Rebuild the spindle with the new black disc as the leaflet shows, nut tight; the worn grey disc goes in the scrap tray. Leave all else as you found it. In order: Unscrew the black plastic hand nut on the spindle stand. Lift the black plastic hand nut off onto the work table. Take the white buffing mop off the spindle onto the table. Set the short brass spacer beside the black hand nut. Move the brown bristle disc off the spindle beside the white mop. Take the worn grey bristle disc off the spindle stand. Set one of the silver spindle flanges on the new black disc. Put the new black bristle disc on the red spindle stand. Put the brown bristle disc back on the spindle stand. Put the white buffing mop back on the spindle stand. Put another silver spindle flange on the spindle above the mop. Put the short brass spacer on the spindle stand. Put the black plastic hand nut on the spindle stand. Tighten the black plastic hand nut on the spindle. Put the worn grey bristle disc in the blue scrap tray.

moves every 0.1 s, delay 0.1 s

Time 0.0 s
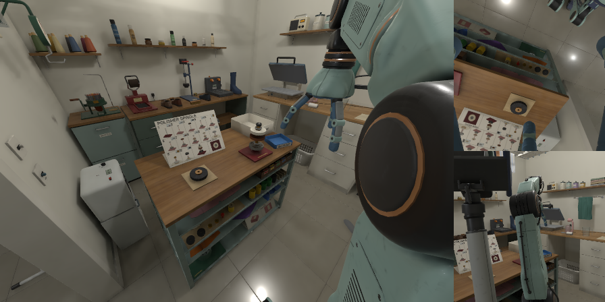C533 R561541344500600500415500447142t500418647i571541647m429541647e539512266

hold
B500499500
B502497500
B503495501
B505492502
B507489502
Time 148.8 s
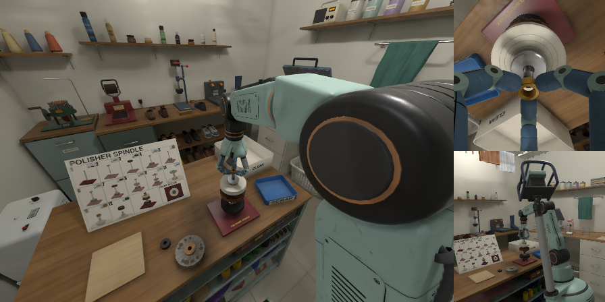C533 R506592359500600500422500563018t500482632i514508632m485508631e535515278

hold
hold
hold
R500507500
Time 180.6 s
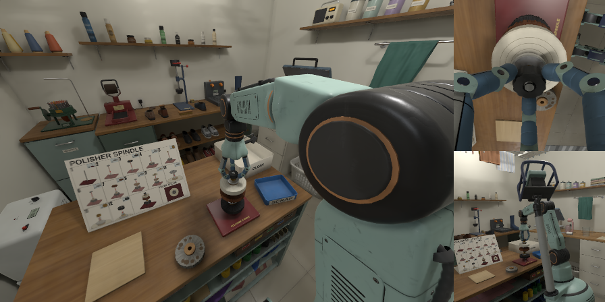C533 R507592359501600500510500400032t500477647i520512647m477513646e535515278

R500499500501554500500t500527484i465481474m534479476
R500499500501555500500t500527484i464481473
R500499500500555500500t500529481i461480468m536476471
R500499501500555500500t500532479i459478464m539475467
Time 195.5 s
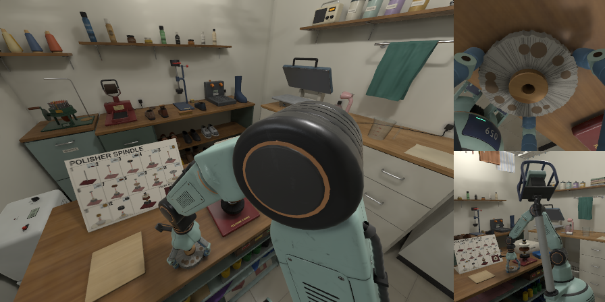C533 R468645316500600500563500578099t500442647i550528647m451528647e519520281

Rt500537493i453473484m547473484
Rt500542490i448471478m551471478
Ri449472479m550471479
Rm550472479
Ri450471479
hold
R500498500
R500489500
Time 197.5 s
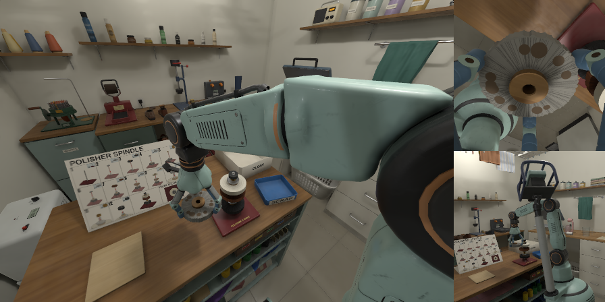C533 R480591326500600500579500561094t500444646i548527646m453527646e540512265

R534477529500510500500
R539488532500509499500
R541496534500508499500
R541500534500508499500
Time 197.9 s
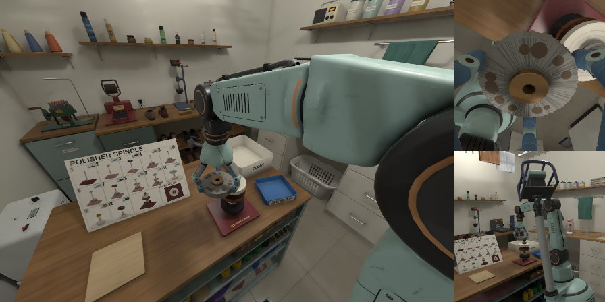C533 R495582338499600500587501550094t500444646i548527646m453527646e541511264

R541501535500509499500
R541501534500509499500
R541501534501508499500
R541501534501508499500
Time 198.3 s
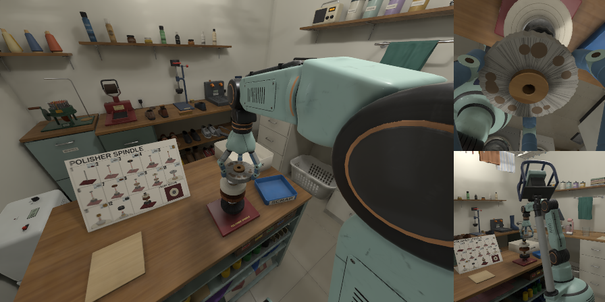C533 R513582353499600499592501538094t500444646i548527646m453527646e538513269

R542501535501508499500
R542502535501508499500
R541505534500508499500
R539513532500509499500
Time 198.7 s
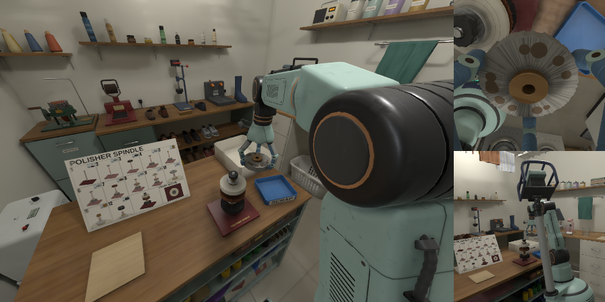C533 R531582368499600500596501527094t500444646i548527646m453527646e538515280

R535524530501510499500
R529535525501510499500
R523544519501509499500
R518548515501508499500
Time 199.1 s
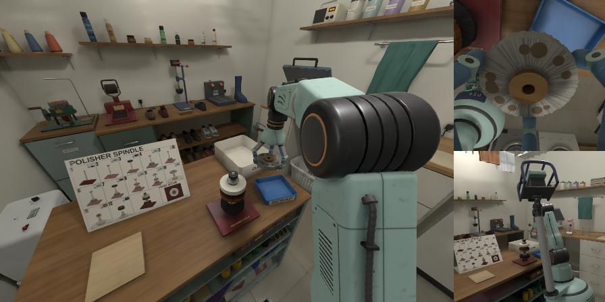C533 R545594380500600499599501513094t500444646i548527646m453527646e541520293

R516550513501508499500
R515551513500508500500
R515550513500508500500
R518546515501508500500
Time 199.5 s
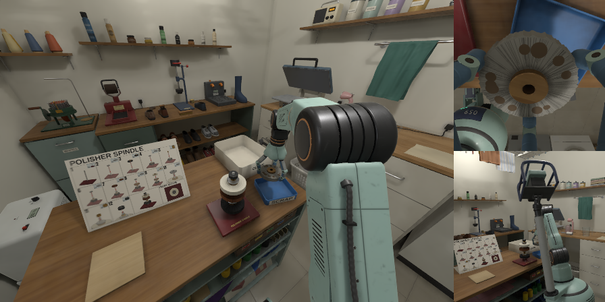C533 R553615386500600499600500500094t500444646i548527646m453527646e543526302

R519540516501508500500
R517528514501506499500
R513515510501503499500
R507506505
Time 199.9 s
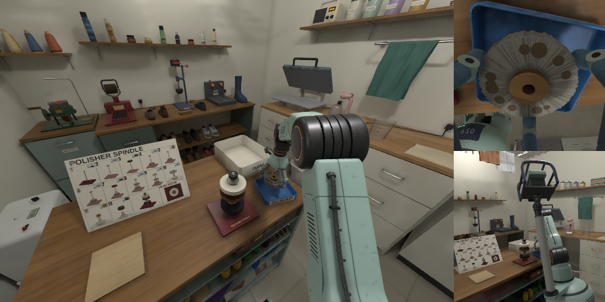C533 R560630392500600500600500490094t500444646i548527646m453527646e546533312

hold
R499499500500500500500
hold
hold
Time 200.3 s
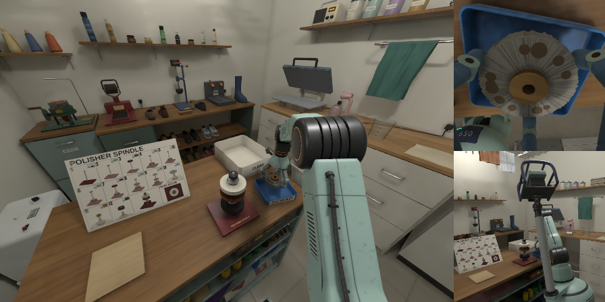C533 R561631393500600500599500490094t500444646i548527646m453527646e547535314

R500508499
R499517498
R499521498
R500520499
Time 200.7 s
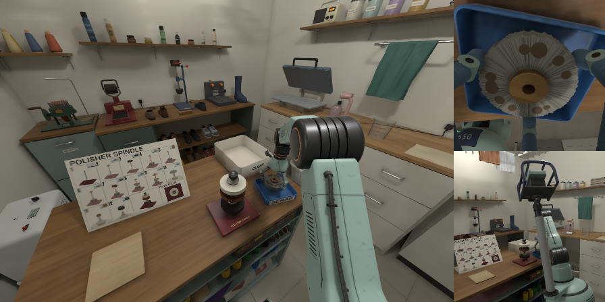C533 R561636393500600500599500490094t500444646i548527646m453527646e547535315

R500516500
R500512500
R500511499
R500510499
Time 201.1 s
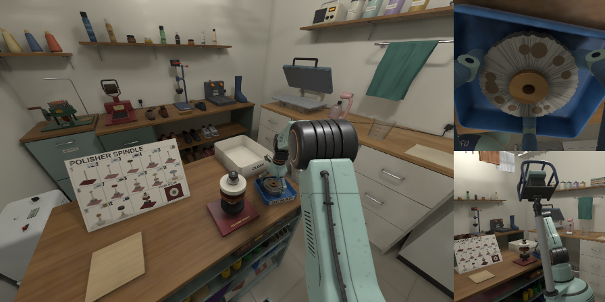C533 R561642393500600500599500490094t500444646i548527646m453527646e548537317

R500506500
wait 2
Rt500521498i472484495m528484495
Rt500500501i500500501m500500501
Rt500498500i502501500m498501500
Rt500496500i503502500m497502500
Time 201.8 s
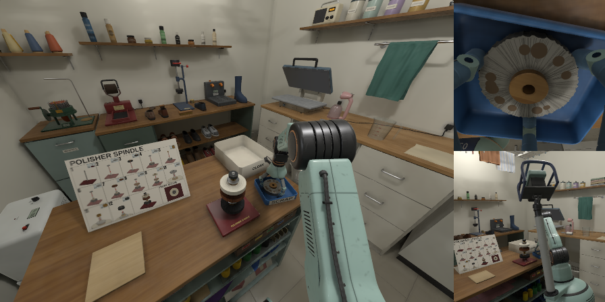C533 R561644393500600500599500490098t500442646i549528647m451528647e548538318

Rt500492500i507504500m493504500
R500501500t500492500i507504500m493504500
R500500500t500496500i504502500m496502500
Rt500501500
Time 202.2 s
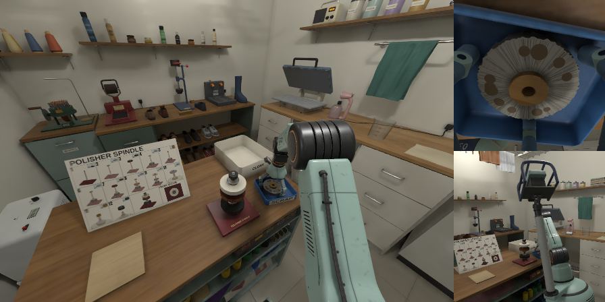C533 R561645393500600500599500490113t500434646i556532647m445532647e548538318

hold
hold
R500489500
R500477499
R500468495
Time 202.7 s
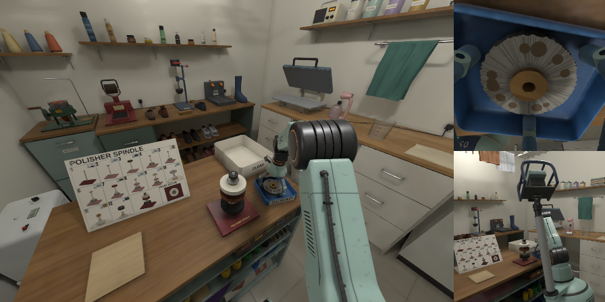C533 R561641392500600500599500490112t500436646i556532647m444532647e548538317

R499463489
R498462477
R497463466
R496465462
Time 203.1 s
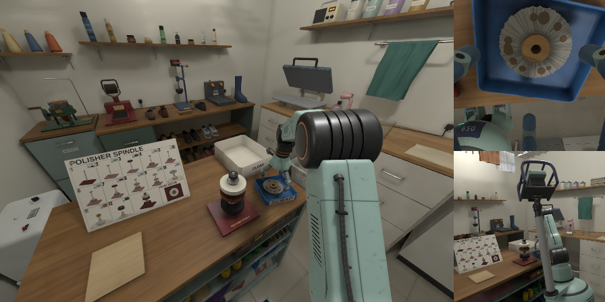C533 R560626385500600501599500490112t500436646i556532647m444532647e546530308

R496468464
R497476472
R498484481
R500492492
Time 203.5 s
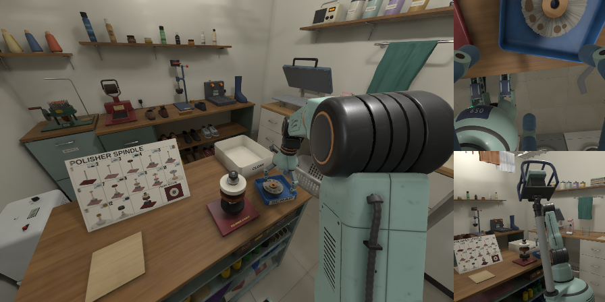C532 R559613372500600501599500490112t500436646i556532647m444532647e544520292

hold
R500500500
hold
hold
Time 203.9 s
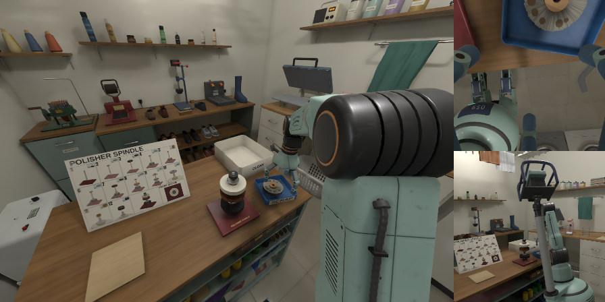C533 R559612370500600500599500490112t500436646i556532647m444532647e543519290

hold
hold
hold
hold
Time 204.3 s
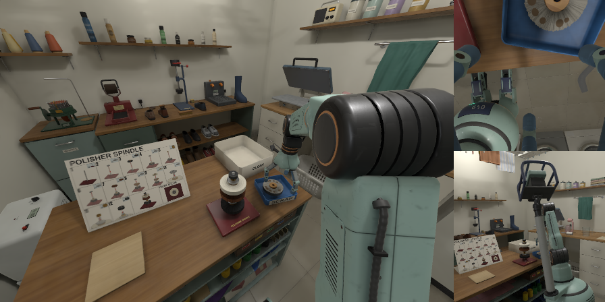C533 R559612370500600500599500490112t500436646i556532647m444532647e543519290

hold
hold
hold
hold
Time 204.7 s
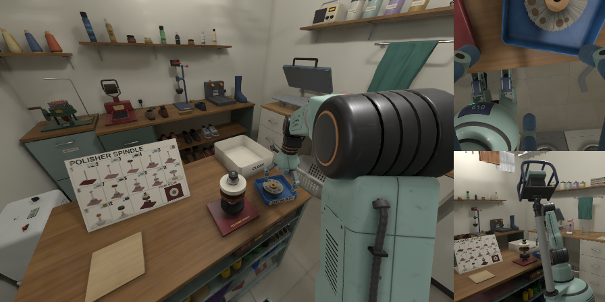C533 R559612370500600500599500490112t500436646i556532647m444532647e543519290

done
